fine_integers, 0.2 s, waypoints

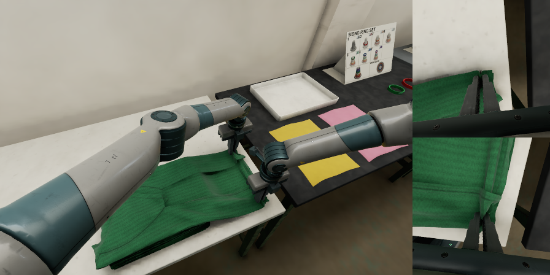R 472 -200 19, 0 0 -100, 38 -93 0, 8. L 695 -117 19, 0 -1 -100, 38 -93 1, 8. Base. Head 0 48. Camera 134 -2 737, 67 0 -75, 0 -100 0
47250,-20045,1857,30803,6015,39,759,69479,-11652,1866,30761,6005,5,770,0,0,0,5,8377

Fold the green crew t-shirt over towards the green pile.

47249,-20074,3999,30718,5945,-67,516,69158,-10909,3994,30712,6075,15,604,-7,10,0,1,8380
